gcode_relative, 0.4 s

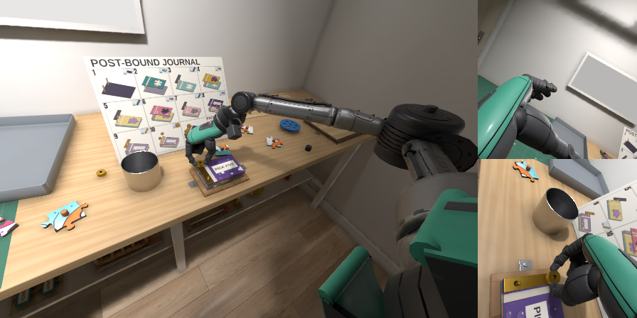R 553 -249 58, -2 0 -100, 61 79 -1, 6, tips 8 32 124, 20 61 125, 7 45 69, -10 42 62, -21 40 56. L 363 393 286, 69 -71 -14, -69 -60 -41, 96, tips 15 12 123, 21 -106 124, 4 -106 125, -13 -107 122, -28 -104 102. Base. Head -37 29. Camera 181 -54 439, 56 -52 -64, -58 -80 15

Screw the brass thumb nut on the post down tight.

T1 G91 G1 X0.0 Y0.0 Z0.0 A0.0 B0.0 C0.0 S6.0
T1 M100 (thumb) -1.3 -15.7 3.5
T1 M100 (index) -4.3 15.7 4.2
